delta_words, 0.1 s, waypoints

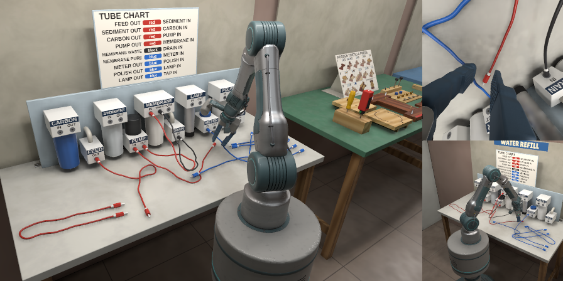R 63 728 1320, -31 92 26, -91 -36 21, 32. Base. Camera 796, 3 49 87, 100 -6 0

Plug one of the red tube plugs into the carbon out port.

R left 20 down 10 away 10 tipnear 1 cw 5 B500499500
